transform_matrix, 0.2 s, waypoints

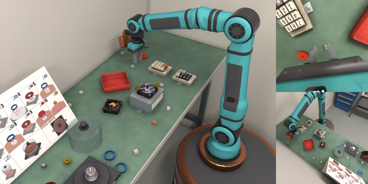R 641 66 859, 0 0 -100, 1 100 0, 30. Base. Camera -305 1113 1817, 51 -57 -65, -75 -67 -1
matrix: -1.000 0.005 -0.005 0.641 0.005 1.000 -0.002 0.066 0.005 -0.002 -1.000 0.859; gripper: 0.030
base: 0.000 0.000 0.000

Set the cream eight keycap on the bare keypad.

matrix: -1.000 0.018 0.000 0.666 0.018 1.000 0.003 0.080 0.000 0.003 -1.000 0.835
